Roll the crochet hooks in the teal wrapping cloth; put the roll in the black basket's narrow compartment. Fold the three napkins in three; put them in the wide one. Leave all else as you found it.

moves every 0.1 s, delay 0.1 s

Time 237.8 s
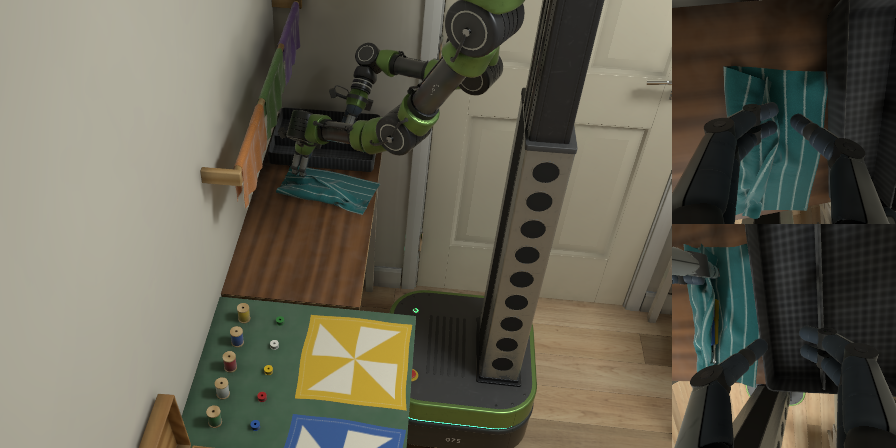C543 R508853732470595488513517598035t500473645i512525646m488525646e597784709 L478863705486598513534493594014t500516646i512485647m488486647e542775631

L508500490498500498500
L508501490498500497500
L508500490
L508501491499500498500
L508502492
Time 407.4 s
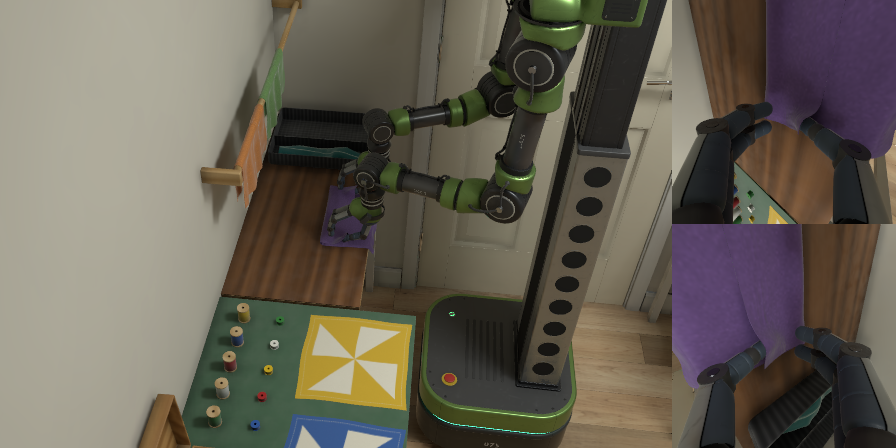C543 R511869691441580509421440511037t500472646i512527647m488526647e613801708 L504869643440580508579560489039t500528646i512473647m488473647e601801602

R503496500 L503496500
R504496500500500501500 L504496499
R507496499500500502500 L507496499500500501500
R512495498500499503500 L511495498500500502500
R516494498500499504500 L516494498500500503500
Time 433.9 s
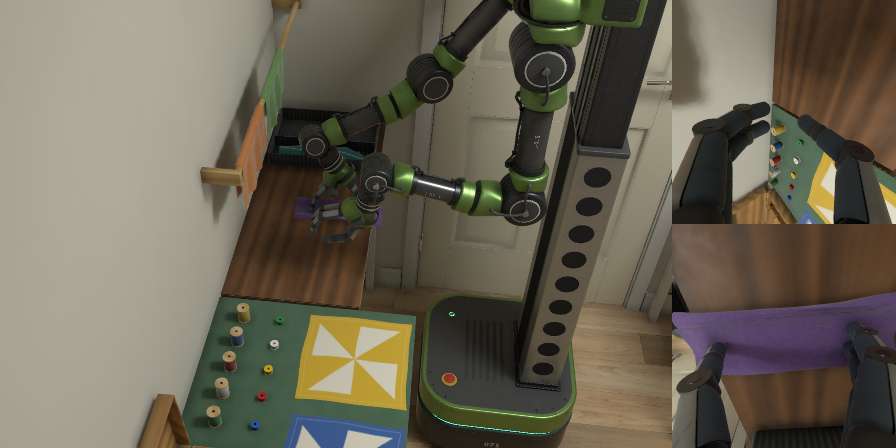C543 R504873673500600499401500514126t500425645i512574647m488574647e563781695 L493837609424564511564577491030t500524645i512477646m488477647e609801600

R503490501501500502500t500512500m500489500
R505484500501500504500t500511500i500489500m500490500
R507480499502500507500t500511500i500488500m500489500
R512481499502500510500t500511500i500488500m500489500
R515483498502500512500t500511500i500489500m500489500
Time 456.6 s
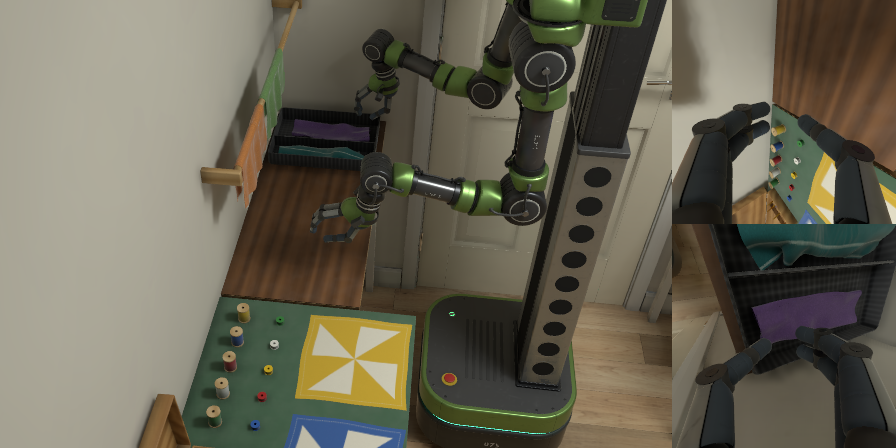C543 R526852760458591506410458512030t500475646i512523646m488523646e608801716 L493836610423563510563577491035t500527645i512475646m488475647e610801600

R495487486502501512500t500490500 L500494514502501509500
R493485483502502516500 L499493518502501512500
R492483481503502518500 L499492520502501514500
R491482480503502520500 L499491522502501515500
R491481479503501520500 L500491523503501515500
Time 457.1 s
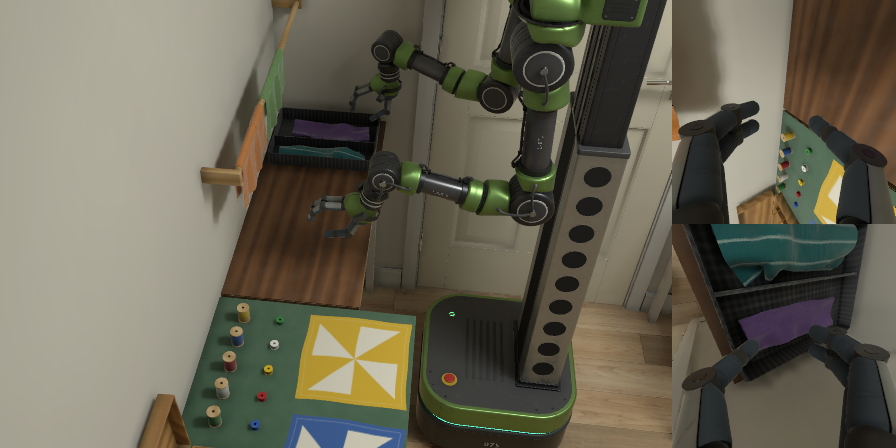C543 R522846754442581510420441512054t500463646i512535646m488535646e618802711 L492834616415551513551586493055t500537645i512465646m488465647e616801599

R490481479503501520500 L500491523503501515500
R490481478503501520500 L500492523503502516500
R490482478503501520500 L499492523502502516500
R489483478503501521500 L499492523503502516500
R489484478503502521500 L498491522503501515500
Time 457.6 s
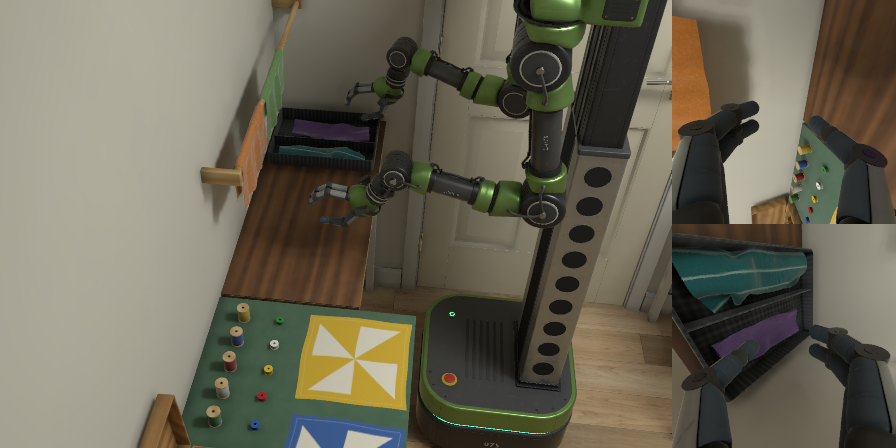C543 R517838746422561515440421510055t500463646i512536646m488535646e630801706 L491830626406532516531595495055t500537645i512465646m488465647e622800595

R488484478504502521500 L498491523503501515500
R488485478504501520500 L498491523502501515500
R488486478504501520500 L497491523502502516500
R488487477504501520500 L496490522503502516500
R487487477504501520500 L495490522503502515500
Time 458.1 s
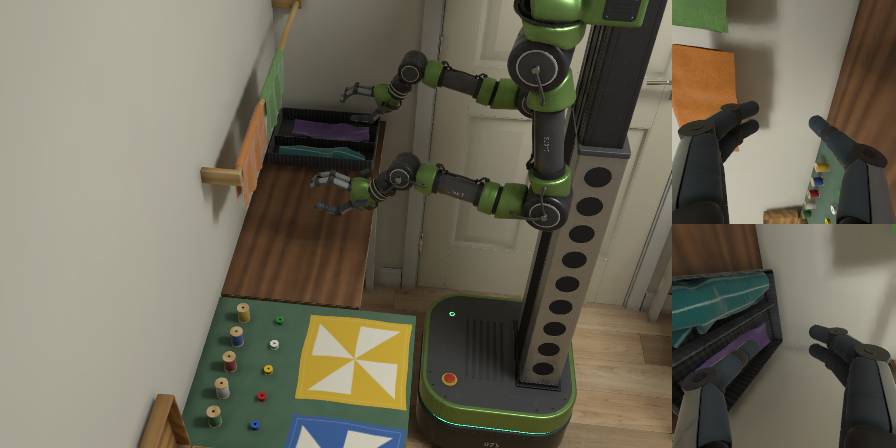C543 R511832737409536520464407507055t500463646i512536646m488535646e640799705 L490826635402510518510599498055t500537645i512465646m488465647e622799593

R487488477504500520500 L494489522503501515500
R487488477504500520500 L493488523503501515500
R487488477504500520500 L492488523503502515500
R487487477504501520500 L491487523503502515500
R486487477504501520500 L490487522503502515500
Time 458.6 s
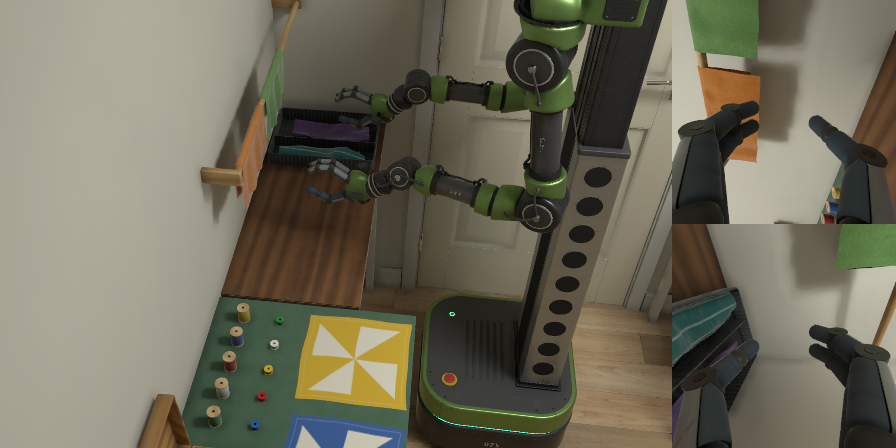C543 R505827728403509522491400501055t500463646i512536646m488535646e644798708 L486821645403488519489599503055t500537645i512465646m488465647e618800593

R485487477504501520500 L489486522503502515500
R483486478504500520500 L488486522503502515500
R482485479504500520500 L488486522503502515500
R479484480504500520500 L487487522503502515500
R477482480504500520500 L486487521503502514500
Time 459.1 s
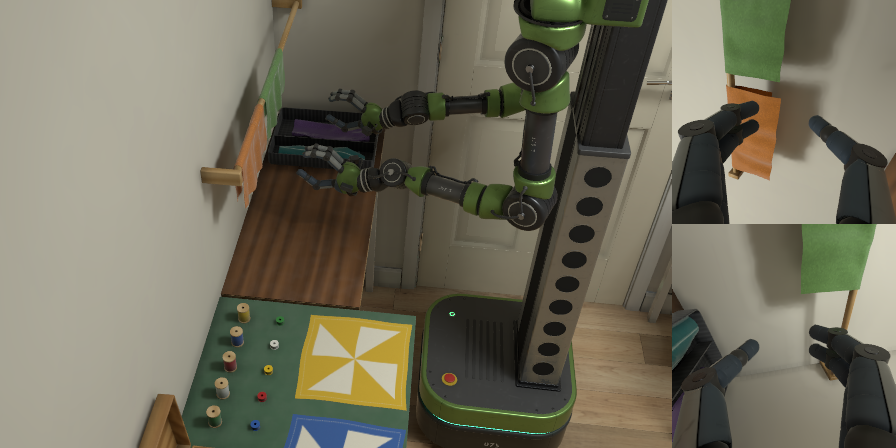C543 R498820720405480524519402495055t500463646i512536646m488535646e638800711 L481815654408467520468594507055t500537645i512465646m488465647e610801597

R474482482504499518500 L484488519503501512500
R472481484504499517500 L483488518502501510500
R468481488504499515500 L481488517502501509500
R466482492503499514500 L480489516502501508500
R464483495503500511500 L478490514502501507500
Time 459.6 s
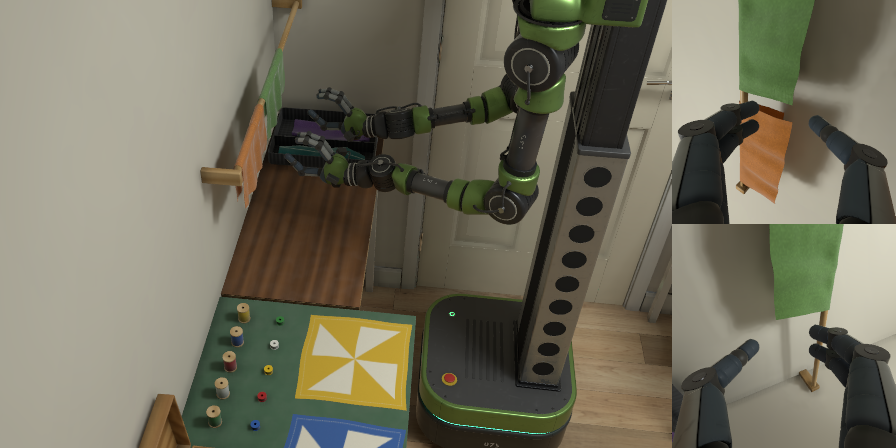C543 R486812714413456522543410489055t500463646i512536646m488535646e624801710 L474810661415452520454588511055t500537645i512465646m488465647e600801603

R464484498502500509500 L476491512501501505500
R466486501502500506500 L476492509
R469489504 L477493507
R475493505 L481495505500500501500
R482495504 L487496503
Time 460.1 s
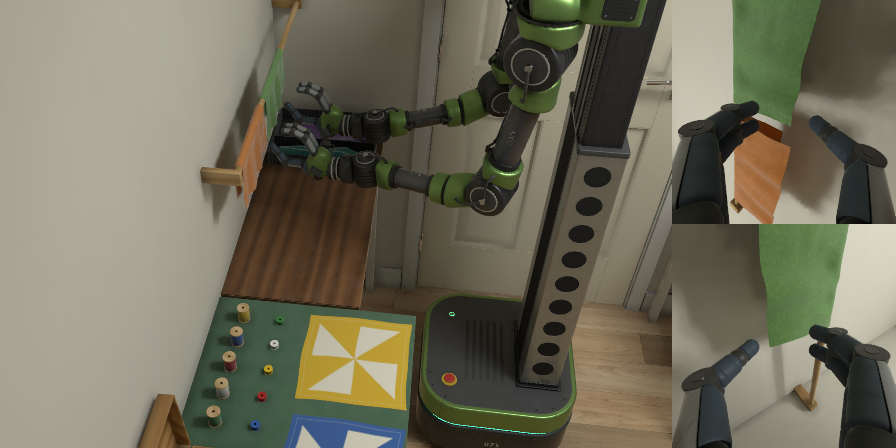C543 R472807714418447520552415487055t500463646i512536646m488535646e610801709 L464807666418447520449585513055t500537645i512465646m488465647e590800609

R490497502 L493498502
hold
hold
hold
R499498500 L502497499
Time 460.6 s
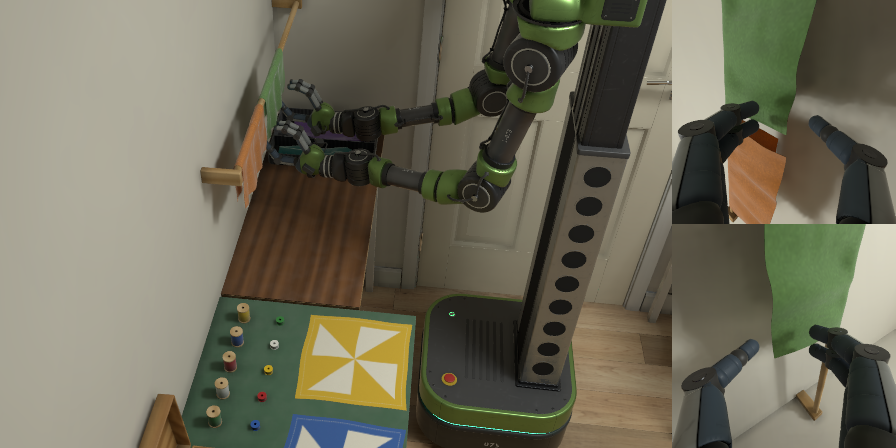C543 R468806715418447520552415487055t500463646i512536646m488535646e607801709 L462806667418447520448585513055t500537645i512465646m488465647e589800610

R498496501 L502495498
R497492501 L502491498
R498488501 L502487499
R499485500 L502482499
R500484500 L502481499
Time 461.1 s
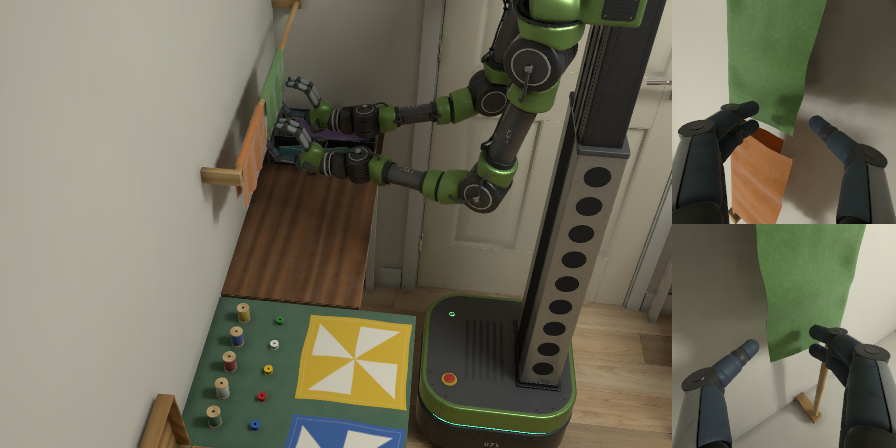C543 R467803715418447520552415487055t500463646i512536646m488535646e607801709 L462803666418447520448585513055t500537645i512465646m488465647e590800609

R501485500 L502481500
R501486500 L501484500
L501489500
hold
hold
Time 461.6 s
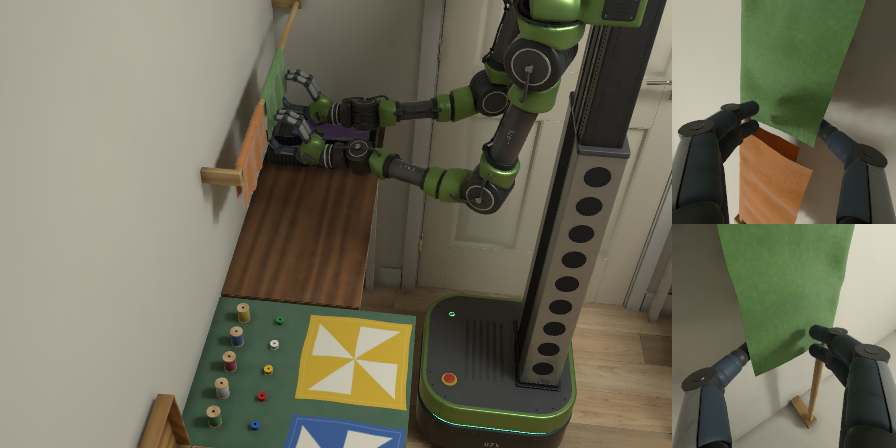C543 R467799715418447520552415487055t500463646i512536646m488535646e607801709 L462797666418447520448585513055t500537645i512465646m488465647e591800609

R501498499
hold
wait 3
L502498499
hold
hold
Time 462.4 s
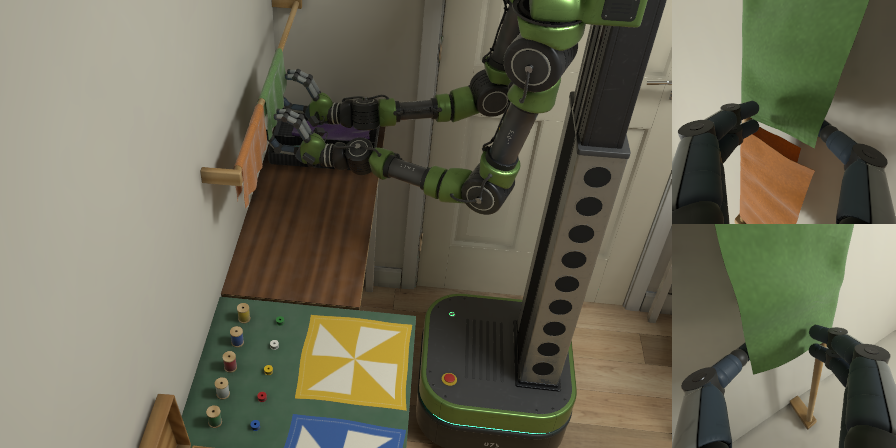C543 R467798715418447520552415487055t500463646i512536646m488535646e607801709 L462797666418447520448585513055t500537645i512465646m488465647e591800608

hold
R501500500t500504500i500496500m500496500 L501500500t500496500i500504500m500504500
R501501501t500505500i500495500m500495500 L500502500t500495500i500505500m500505500
R500502501t500505500m500495500 Lt500495500i500505500m500505500
R500503500t500505500i500495500m500495500 L500502500t500495500i500505500m500505500
R500503500t500506500i500495500m500495500 L500502500t500495500i500505500m500505500
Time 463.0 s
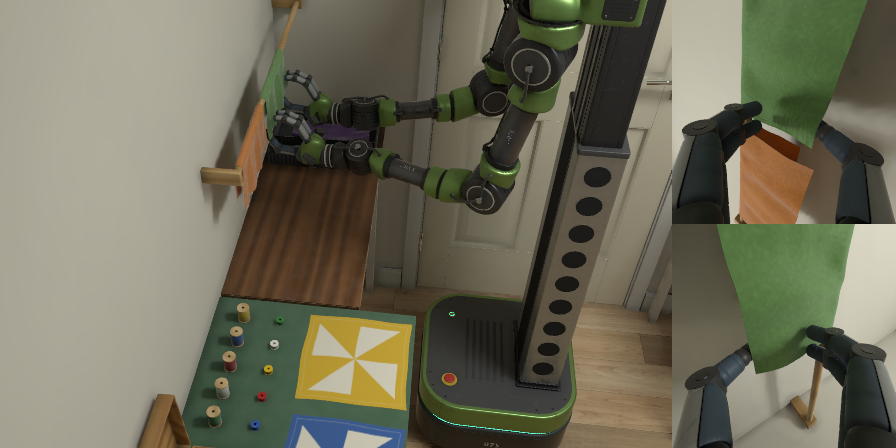C543 R467799715418447520552415487046t500468646i512531646m488531647e607801709 L462797666418447520448585513046t500532645i512469646m488469647e591800609

R500503500t500506500i500495500m500495500 L500503500t500495500i500505500m500505500
R500503500t500506500i500495500m500495500 L500503500t500495500i500505500m500505500
R500502500t500506500i500495500m500495500 L500503500t500495500i500505500m500505500
R500502500t500506500i500495500m500495500 L500503500t500495500i500505500m500505500
R500502500t500506500i500495500m500495500 L500503500t500495500i500505500m500505500
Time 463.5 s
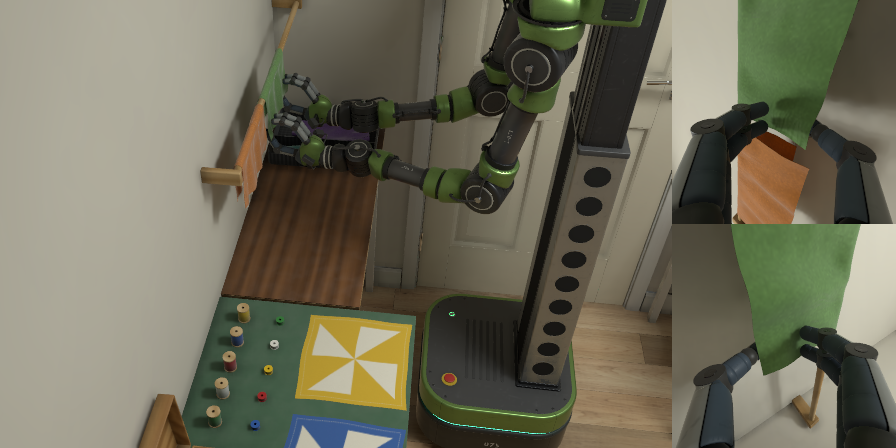C543 R466800715418447520552415487029t500477646i512524646m488524646e606801709 L462799666418447520448585513031t500524645i512477646m488476647e590800609

R500503500t500506500i500495500m500495500 L500502500t500495500i500505500m500505500
R500503500t500506500i500495500m500495500 L500502500t500495500i500505500m500505500
R500503500t500506500i500495500m500495500 L500503500t500495500i500505500m500505500
R500502500t500506500i500495500m500495500 L500503501t500495500i500505500m500505500
R500502500t500506500i500495500m500495500 L500503500t500495500i500505500m500505500
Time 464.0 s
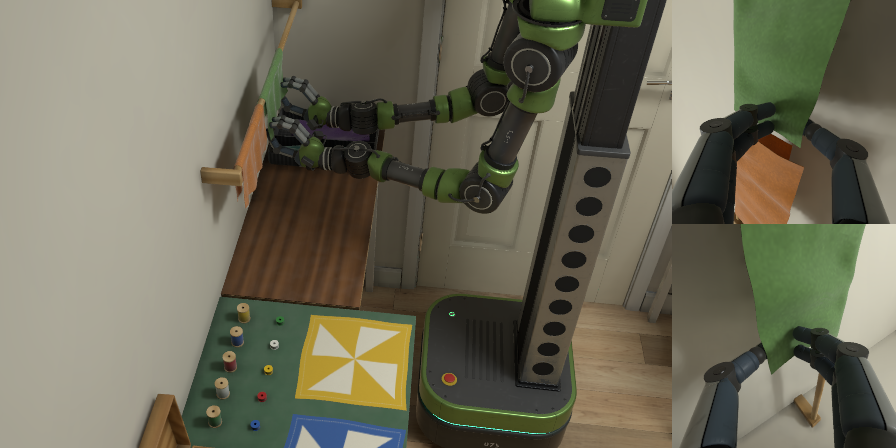C543 R466802715418447520552415487013t500486646i512517646m488516647e606800709 L461800666418447520448585513016t500517645i512484647m488484647e589800609

R500502500t500506500i500495500m500495500 L500502500t500495500i500505500m500505500
R500503500t500506500i500495500m500495500 L500502500t500495500i500505500m500505500
R500503500t500506500i500495500m500495500 L500502500t500495500i500505500m500506500
R500503500t500506500i500495500m500495500 L500503500t500495500i500505500m500506500
R500502500i500495500m500495500 L500503500t500495500i500505500m500506500
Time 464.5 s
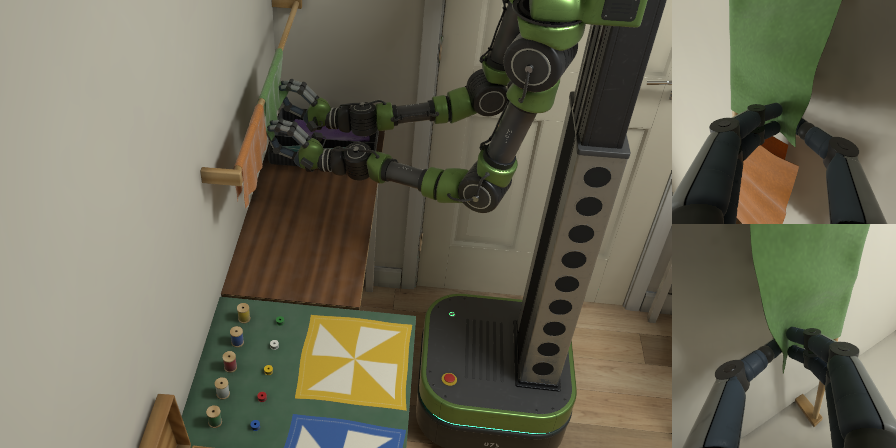C543 R465803716418447520552415487000t500495646i512510647m488510647e605800709 L461802667418447520448585513001t500509645i512491647m488491647e589800610

Ri500495500m500494500 Lt500495500i500505500m500506500
Ri500494499m500493499 Lt500495500i500505500m500506500
R501500500i500493499m500492498 Lt500494500i500506500m500506499
Rt500505498i500497499m500496498 Lt500493497i500505498m500507497
Rt500510495i500494497m500492496 Lt500487493i500510495m500512494
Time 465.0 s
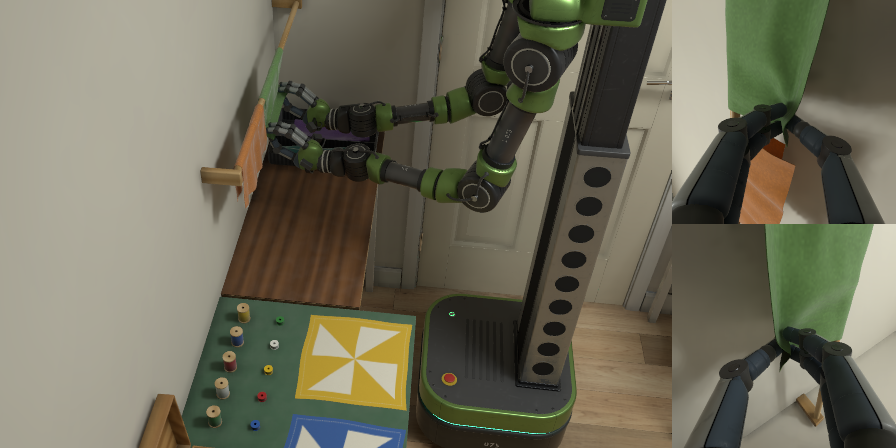C543 R465804716418447520552415487000t500494648i512507648m488507648e605800709 L460802667418447520448585513000t500507648i512495648m488494649e588800610

Rt500515493i500490495m500488495 Lt500482491i500514493m500516493
Rt500517491i500487494m500486494
hold
hold
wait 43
R506498499499500499500 L505498499500500498500
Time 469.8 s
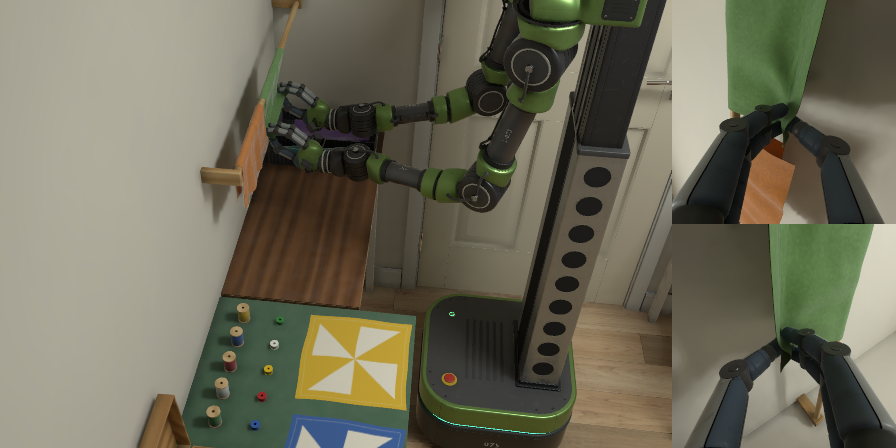C543 R465804716418447520552415487000t500496647i512506647m488507648e605800709 L460802667418447520448585513000t500506647i512496647m488495649e588800610

R511496499499500497500 L510497498499499496500
R518494498498500494500 L518495497498499493500
R525492497498499491500 L525493496498499491500
R531491495497499489500 L531492496498499488500
R535489494497498487500 L535491495497499486500
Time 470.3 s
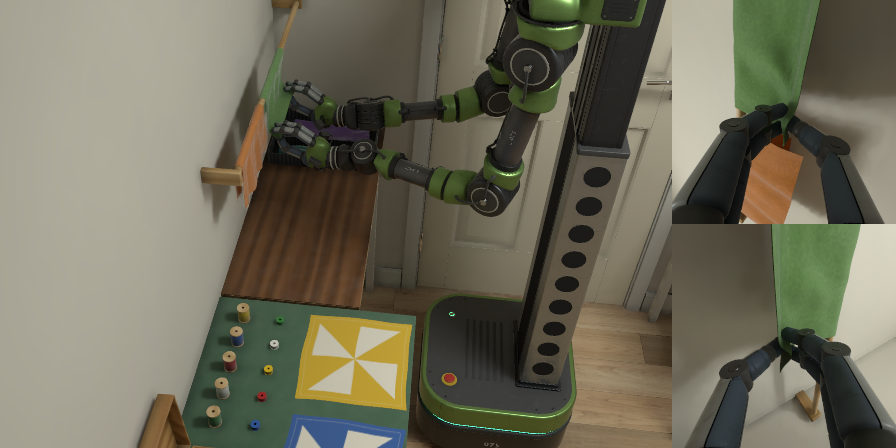C543 R472802715413455521544411489000t500496647i512506647m488507648e614801709 L467801666413456520457590510000t500505647i512496647m488495649e596801606

R537489493497498486500 L537491496497499485500
R538489493497498485500 L537490495497499485500
R538489493497498485500 L537490495497499484500
R537489493496498485500 L536490494497499484500
R536489493496498485500 L536490494497499484500
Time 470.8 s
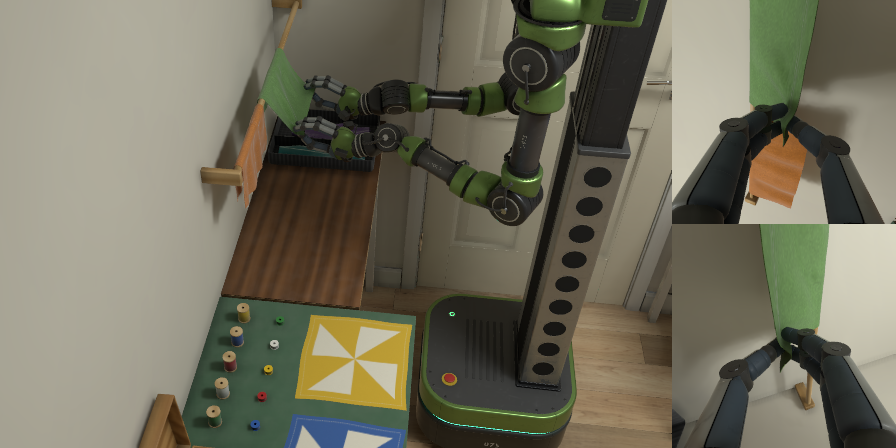C543 R487798712405475521524403495000t500496647i512506647m488507648e630801711 L482798663405477520478597505000t500505647i512496647m488495649e607801598

R536489493496498485500 L535490494497498484500
R536489493497498484500 L535489493497498484500
R535489493497499484500 L534489493497498484500
R534490492497499483500 L533492491497499484500
R534492490497498483500 L532494491497499484500
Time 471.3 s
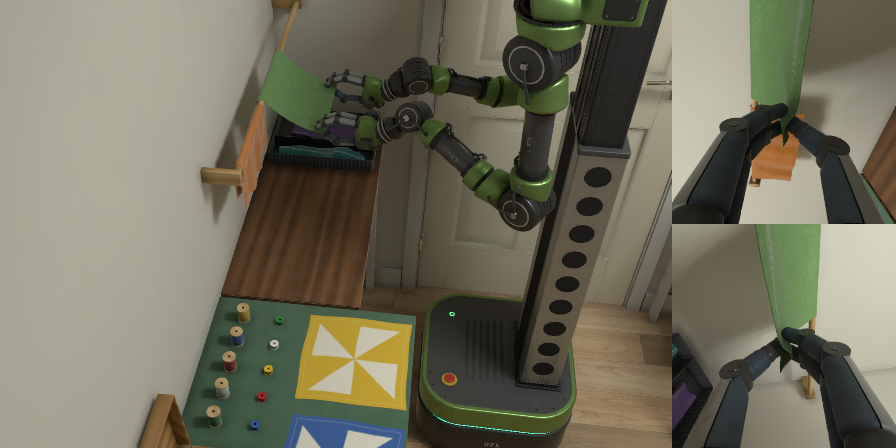C543 R501795709402498519502400500000t500496647i512506647m488507648e639800713 L496795661402500519501600500000t500505647i512496647m488495649e611801594

R533495489497498484500 L531496489497498484500
R532498489498498484500 L531499488497498484500
R531502487498499484500 L530502486497498485500
R530504486498499485500 L529505485497498485500
R529508485498499486500 L528509484498498486500
